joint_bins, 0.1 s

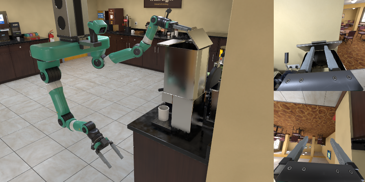R joints 0 12 94 0 -49 0, 535 -200 65, 84 0 -54, 0 100 0, 80. L joints 29 100 56 -149 79 -12, 603 396 703, 99 -3 -16, -3 -100 0, 35. Torso joints 627. Base. Camera 1215 -822 862, -59 71 -39, 77 64 -1

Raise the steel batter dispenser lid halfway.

128 128 128 128 128 128 255 135 125 146 138 139 135 238 128 128 128 128
